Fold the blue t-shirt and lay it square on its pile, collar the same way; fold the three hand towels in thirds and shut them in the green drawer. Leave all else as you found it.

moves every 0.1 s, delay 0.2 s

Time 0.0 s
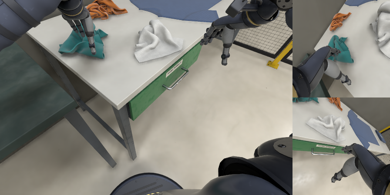C553 R557565351500600500468500595096t515488623i521606624m504606625r487607622l472604602e624559293 L453564362500600500532500405096t515512623i521394624m504394625r487393622l472396602e403542288 E482553

hold
E493490
E476466
E456436
E443416
E444417
E459440
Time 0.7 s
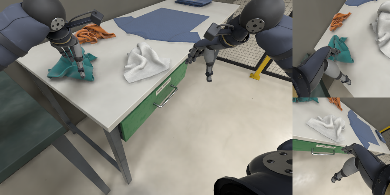C543 R543569354500600500458500591096t515488623i521606624m504606625r487607622l472604602e616563305 L438567353500600500542500409096t515512623i521394624m504394625r487393622l472396602e397545274 E475543

hold
hold
hold
hold
hold
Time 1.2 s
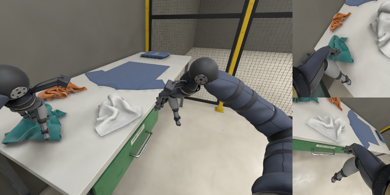C529 R520575357500600500442500582096t515488623i521606624m504606625r487607622l472604602e601569321 L417573338500600500558500418096t515512623i521394624m504394625r487393622l472396602e391551252 E465528

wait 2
R500498500 L500498500
R500494500e500494500 L500494500e500494500
R500488500e501487499 L500488500e500488500
R500483499e501482499 L500483499e500483500
R500479499e499481501 L500479499e500480500
R500474500e496481504 L500475500e501477500
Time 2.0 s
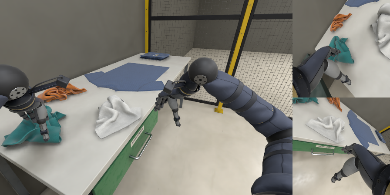C529 R520574357500600500442500582096t515488623i521606624m504606625r487607622l472604602e601569321 L416573338500600500558500418096t515512623i521394624m504394625r487393622l472396602e391551252 E465528

R499478500e496484503 L500478500e501480501
R500480500e499482501 L500480500e500481500
R500481500e500481500 L500482500e500481500
R500482500e501481499 L500483500e500482500
R500482500e501480499 L500481500e500481500
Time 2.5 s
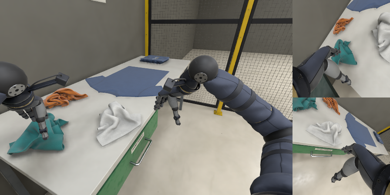C528 R520572357500600500442500582096t515488623i521606624m504606625r487607622l472604602e600568322 L416571338500600500558500418096t515512623i521394624m504394625r487393622l472396602e391549252 E465528

R500481500e501480499 L500481500e500481500
R500478500e499480501 L500478499e500480500
R500479500e500480500 L500479499e500480500
R500479500e500479500 L500480500e500479500
R500479499e500479500 L500480500e500479500
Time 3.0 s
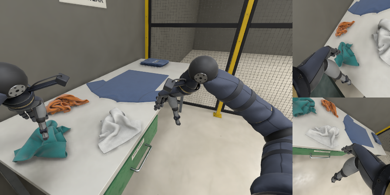C528 R520573357500600500442500582096t515488623i521606624m504606625r487607622l472604602e600569322 L416572338500600500558500418096t515512623i521394624m504394625r487393622l472396602e391551252 E465528

R500479499e500480500 L500479500e500480500
R500481500e501480499 L500480500e500480500
R500480500e501479499 L500480500e500480500
R500479500e500478500 L500479500e500479500
R500479500e500480500 L500480499e500479500
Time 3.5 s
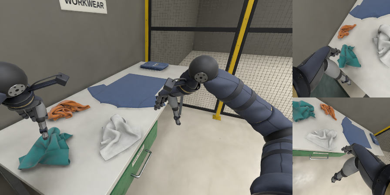C528 R520573357500600500442500582096t515488623i521606624m504606625r487607622l472604602e600569322 L417572338500600500558500418096t515512623i521394624m504394625r487393622l472396602e391551252 E465528

R500479500e500479500 L500480499e500479500
R500482500e502479499 L500482500e499480500
R500486500e504480497 L500486500e499484500
R500492500e503486497 L500491500e499490500
hold
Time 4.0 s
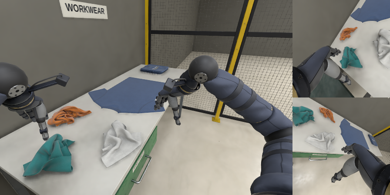C528 R520573357500600500442500582096t515488623i521606624m504606625r487607622l472604602e600569322 L417572338500600500558500418096t515512623i521394624m504394625r487393622l472396602e391550252 E465528

hold
R500499500
hold
R500499499
E496501
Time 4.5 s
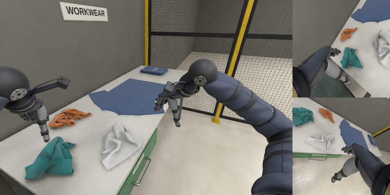C529 R520575357500600500442500582096t515488623i521606624m504606625r487607622l472604602e601569321 L417574338500600500558500418096t515512623i521394624m504394625r487393622l472396602e391552252 E465528

E476509
E445521
E413533
E393541
E390541
E408535
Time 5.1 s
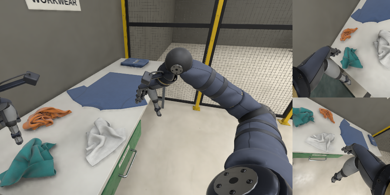C533 R495573358500600500428500569096t515488623i521606624m504606625r487607622l472604602e581567339 L397572320500600500572500431096t515512623i521394624m504394625r487393622l472396602e388550231 E454532

E440522
hold
hold
hold
hold
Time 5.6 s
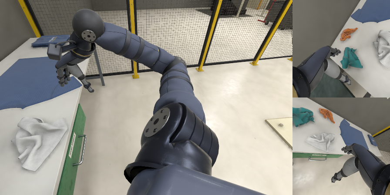C542 R439569345500600500405500531096t515488623i521606624m504606625r487607622l472604602e525563364 L367568268500600500595500468096t515512623i521394624m504394625r487393622l472396602e396546184 E429542

hold
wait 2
B500500496
B500500488
B500500478
R501500501 B500500469
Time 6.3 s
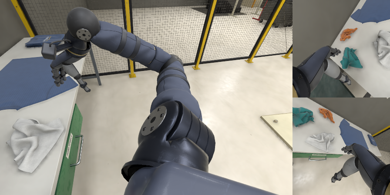C542 R437569344500600500405500530096t515488623i521606624m504606625r487607622l472604602e523563365 L366568267500600500595500470096t515512623i521394624m504394625r487393622l472396602e397546183 E428542

B500500460
L501500501 B500500452
R501500500 B500500445
L501500501 B500500439
R501499501 B500500434
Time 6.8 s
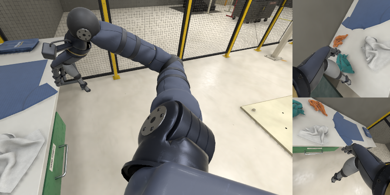C542 R437569344500600500405500530096t515488623i521606624m504606625r487607622l472604602e520563365 L366568267500600500595500470096t515512623i521394624m504394625r487393622l472396602e398546180 E428542

B500500429
R501500500 L500499500 B500500424
B500500421
B500500420
B500500420
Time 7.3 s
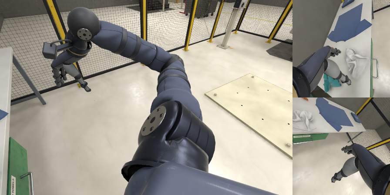C542 R438569344500600500405500530096t515488623i521606624m504606625r487607622l472604602e524563364 L366568267500600500595500470096t515512623i521394624m504394625r487393622l472396602e397546183 E428542

L501500500 B500500420
B500500421
B500500424
B500500427
B500500432
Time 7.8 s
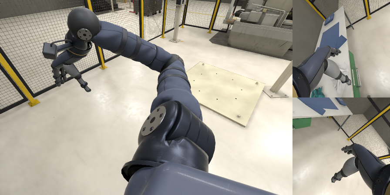C542 R437569344500600500405500530096t515488623i521606624m504606625r487607622l472604602e520563365 L366568267500600500595500470096t515512623i521394624m504394625r487393622l472396602e398546180 E428542

B500500438
B500500445
L499499498 B500500452
B500500459
B500500468
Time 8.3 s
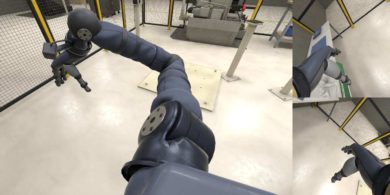C542 R437569344500600500405500530096t515488623i521606624m504606625r487607622l472604602e521563364 L366568267500600500595500470096t515512623i521394624m504394625r487393622l472396602e398546181 E428542

R499499499 B500500477
B500500486
R499500498 L499501498
B502500500
B506500501
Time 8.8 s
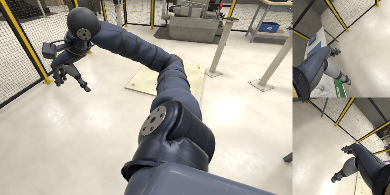C542 R437569344500600500405500530096t515488623i521606624m504606625r487607622l472604602e523563364 L366568267500600500595500470096t515512623i521394624m504394625r487393622l472396602e397546183 E428542

B510500501
R498500501 B514500500
B518500500
B522500500
B526500500
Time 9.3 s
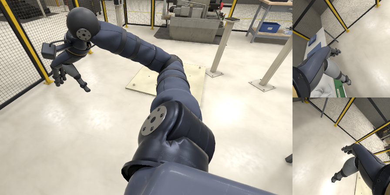C542 R437569344500600500405500530096t515488623i521606624m504606625r487607622l472604602e523563365 L366568267500600500595500470096t515512623i521394624m504394625r487393622l472396602e397546183 E428542

B530500500
L499500500 B533500500
B537500500
B540500500
B544500500
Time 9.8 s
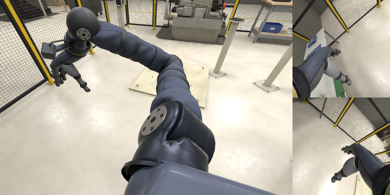C542 R437569344500600500405500530096t515488623i521606624m504606625r487607622l472604602e525563364 L366568267500600500595500470096t515512623i521394624m504394625r487393622l472396602e399546182 E428542

B547500500
B550500500
B553500501
B555500501
B558500500
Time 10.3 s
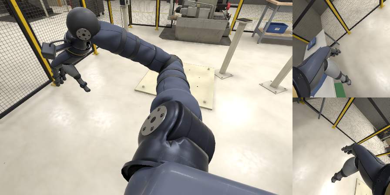C542 R437569344500600500405500530096t515488623i521606624m504606625r487607622l472604602e526563364 L366568267500600500595500470096t515512623i521394624m504394625r487393622l472396602e400546182 E428542

B561500500
B563500500
B565500500
B567500500
B569500500
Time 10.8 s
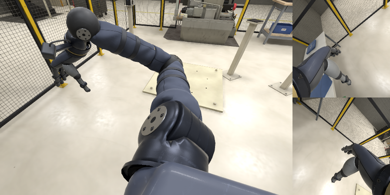C542 R437569344500600500405500530096t515488623i521606624m504606625r487607622l472604602e526563363 L366568267500600500595500470096t515512623i521394624m504394625r487393622l472396602e400546181 E428542

B570500500
B571500500
B573500500
B574500500
B574500500
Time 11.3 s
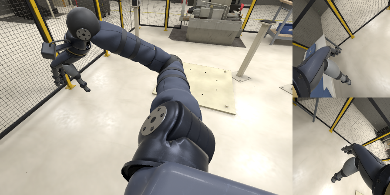C542 R437569344500600500405500530096t515488623i521606624m504606625r487607622l472604602e527563363 L366568267500600500595500470096t515512623i521394624m504394625r487393622l472396602e401546181 E428542

B574500500
B575500500
B575500500
B575500500
B575500500
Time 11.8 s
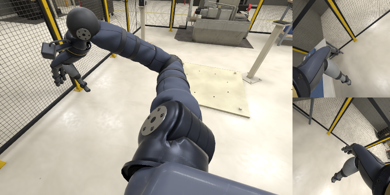C542 R437569344500600500405500530096t515488623i521606624m504606625r487607622l472604602e527563363 L366568267500600500595500470096t515512623i521394624m504394625r487393622l472396602e401546181 E428542

B574500500
B573500500
B572500500
B571500500
B569500501
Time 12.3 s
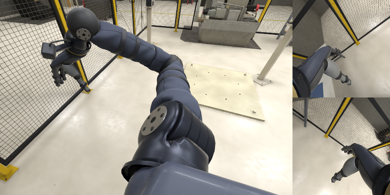C542 R437569344500600500405500530096t515488623i521606624m504606625r487607622l472604602e523563365 L366568267500600500595500470096t515512623i521394624m504394625r487393622l472396602e397546183 E428542

B567500501
B566500500
B564500500
B561500500
B559500500
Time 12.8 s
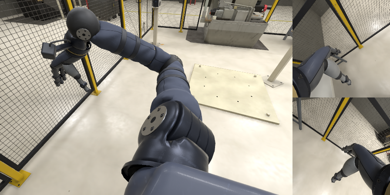C542 R437569344500600500405500530096t515488623i521606624m504606625r487607622l472604602e526563363 L366568267500600500595500470096t515512623i521394624m504394625r487393622l472396602e400546182 E428542

B557500500
B554500500
B551500500
B548500500
B544500500
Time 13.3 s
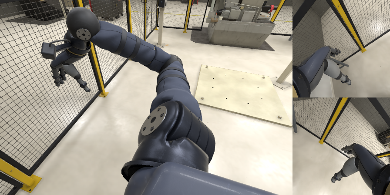C542 R437569344500600500405500530096t515488623i521606624m504606625r487607622l472604602e523563364 L366568267500600500595500470096t515512623i521394624m504394625r487393622l472396602e397546183 E428542

B541500500
B538500500
B535500500
B531500500
B527500500
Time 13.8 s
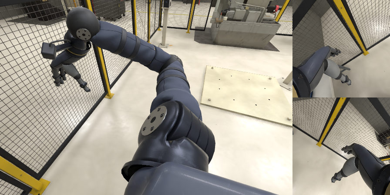C542 R437569344500600500405500530096t515488623i521606624m504606625r487607622l472604602e525563364 L366568267500600500595500470096t515512623i521394624m504394625r487393622l472396602e399546182 E428542

B523500500
B520500500
B516500500
B511500500
B507500500
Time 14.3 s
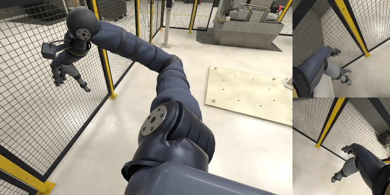C542 R437569344500600500405500530096t515488623i521606624m504606625r487607622l472604602e523563364 L366568267500600500595500470096t515512623i521394624m504394625r487393622l472396602e397546183 E428542

hold
B501500502
B500500507
B500500515
B500500522
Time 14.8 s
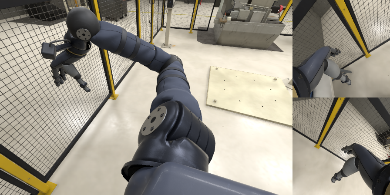C542 R437569344500600500405500530096t515488623i521606624m504606625r487607622l472604602e523563364 L366568267500600500595500470096t515512623i521394624m504394625r487393622l472396602e397546183 E428542

R499500499 B500500528
B500500534
R500500499 L500500499 B500500540
B500500546
R499500499 B500500552
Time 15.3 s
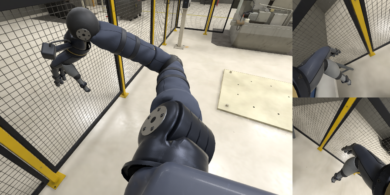C542 R437569344500600500405500530096t515488623i521606624m504606625r487607622l472604602e525563364 L366568267500600500595500470096t515512623i521394624m504394625r487393622l472396602e396546184 E428542

L500500498 B500500557
B500500561
B500500566
R500499499 B500500570
B500500573
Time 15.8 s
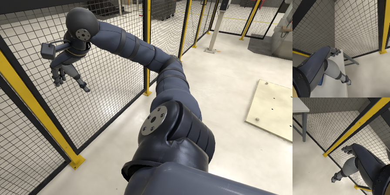C542 R437569344500600500405500530096t515488623i521606624m504606625r487607622l472604602e526564364 L366568266500600500595500470096t515512623i521394624m504394625r487393622l472396602e396546185 E428542

L499500499 B500500576
B500500579
B500500581
B500500583
B500500584
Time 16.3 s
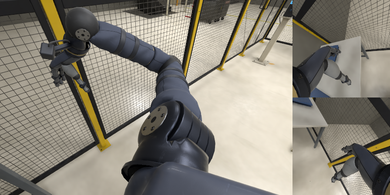C542 R437569344500600500405500530096t515488623i521606624m504606625r487607622l472604602e526564364 L366568266500600500595500470096t515512623i521394624m504394625r487393622l472396602e396546186 E428542

B500500584
B500500584
B500500583
B500500582
B500500580
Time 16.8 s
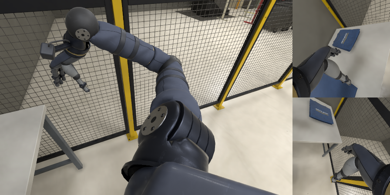C542 R437569344500600500405500530096t515488623i521606624m504606625r487607622l472604602e527564364 L366568266500600500595500470096t515512623i521394624m504394625r487393622l472396602e396546186 E428542

B500500578
B500500575
B500500571
B500500567
L501499500 B500500563
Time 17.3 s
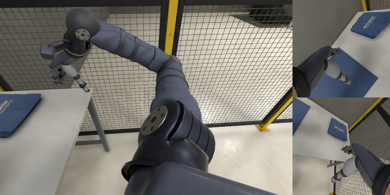C542 R437569344500600500405500530096t515488623i521606624m504606625r487607622l472604602e522564365 L366568266500600500595500470096t515512623i521394624m504394625r487393622l472396602e397546182 E428542

B500500559
B500500553
R501500500 B500500548
L501500501 B500500542
B500500536
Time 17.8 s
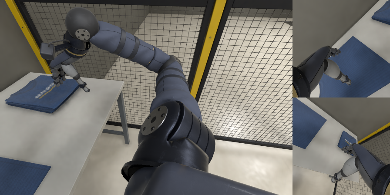C542 R437569344500600500405500530096t515488623i521606624m504606625r487607622l472604602e525564364 L366568266500600500595500470096t515512623i521394624m504394625r487393622l472396602e396546184 E428542

B500500530
R501500501 B500500524
L500500501 B500500517
B500500510
hold
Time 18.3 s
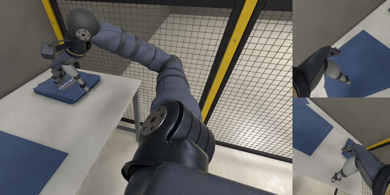C542 R437569344500600500405500530096t515488623i521606624m504606625r487607622l472604602e524564365 L366568266500600500595500470096t515512623i521394624m504394625r487393622l472396602e397546183 E428542

hold
B500500500
E508501
E529503
E560505
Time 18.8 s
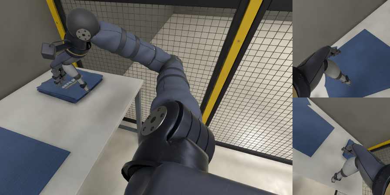C542 R438569344500600500405500531096t515488623i521606624m504606625r487607622l472604602e524563364 L366568267500600500595500469096t515512623i521394624m504394625r487393622l472396602e397546183 E428542

E593508
E620510
E639512
E648512
E646512
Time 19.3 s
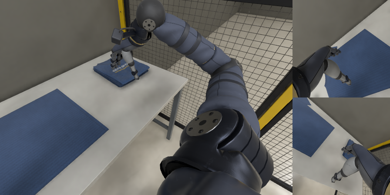C544 R490568360500600500426500567096t515488623i521606624m504606625r487607622l472604602e577563344 L394567319500600500574500433096t515512623i521394624m504394625r487393622l472396602e387545230 E452544

E633511
E610509
E579507
hold
hold
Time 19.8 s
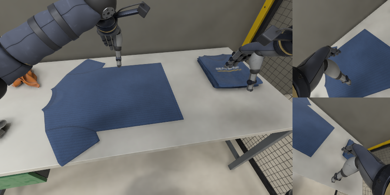C548 R585567332500600500493500600096t515488623i521606624m504606625r487607622l472604602e636561260 L486566369500600500507500400096t515512623i521394624m504394625r487393622l472396602e420544309 E496548

hold
hold
hold
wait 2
R498503501t500505501i500495501m500494500r500494500l500496502 L492503496t500495501i500505501m500506500r500506500l500504502
R495506503t500511501i500488501m500488500r500488500l500491505 L482507491t500489501i500512501m500512500r500512500l500509505
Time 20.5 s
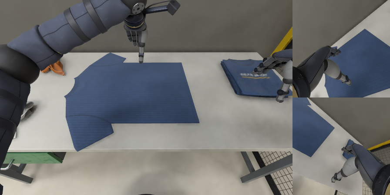C549 R591567326500600500499500600096t515488623i521606624m504606625r487607622l472604602e637561251 L496566370500600500500500400096t515512623i521394624m504394625r487393622l472396602e425544315 E500548

R491510505t500511501i500487501m500488500r500488500l500492504 L473511486t500489501i500513501m500512500r500512500l500508504
R489512506t500513500i500489500m500488500r500488500l501494503 L468514483t500487500i500512500m500512500r500512500l501506503
R488514507t500512500i500489500m500488500r500488500l501492503 L466515482t500488500i500511500m500512500r500512500l501508503
R489515507t500504500i500499500m500499500r500494500 L468516482t500496500i500501500m500501500r500506500
R489517506t501517500i500491500m500495500r500495500l500492502 L470517482t501483500i500509500m500505500r500506500l500508502
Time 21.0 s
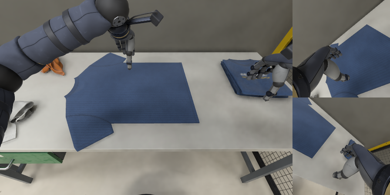C549 R588572329500600500499500600073t515503624i521590626m504591625r488591622l472595607e636564254 L484571363500600500500500400072t515497624i521411626m504409625r488409622l472405607e414548311 E500548

R488518506t500503500i500499500m500499500 L471518481t500497500i500501500m500501500r500503500e468508481
R487518507t501516498i500491499m500493499l500497500 L471519481t500484498i500509499m500507499
R487518507t499496500i500500499m500497500r500499500 L472519481t499504500i500499500m500503500
R487518507 L473519480i500499500
R486520507i500503500 L474520480
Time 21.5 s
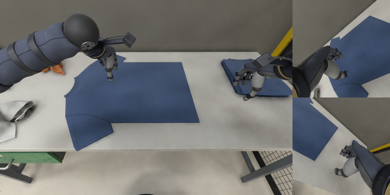C549 R581581332500600500499500600050t516518624i521581625m504584625r488584622l473585609e633570259 L467580353500600500501500400049t515482624i521419625m504416625r488416622l473414610e396554301 E500548

R486521507 L476521480
R486521507 L477521480
R485521507 L477522480
R485522507 L478522480
R485522507 L479522480
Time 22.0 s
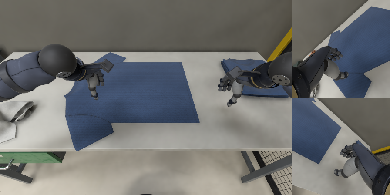C549 R573592336500600500499500600057t515511625i521583625m504583625r488584622l473585609e630577264 L454592342500600500500500400057t515489625i521417626m504417625r488416622l472414610e382559287 E500548

R485522507 L480523479
R485523507 L481524479
R484524508 L482524479
R481525509e483519508 L482524476e486494467
R478525509 L483525474
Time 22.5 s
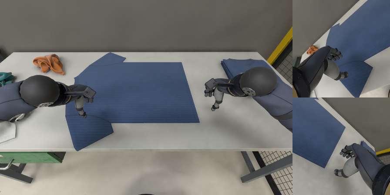C549 R565604341500600500499500600057t515511625i521583625m504583625r488584622l473585609e624585268 L442605330500600500500500400057t515489625i521417626m504417625r488417622l472414610e371562270 E500548

R479527508 L484527475
R482529508 L486529477
R488531506 L491531484
R494531503 L497531491
R498527500 L499527496
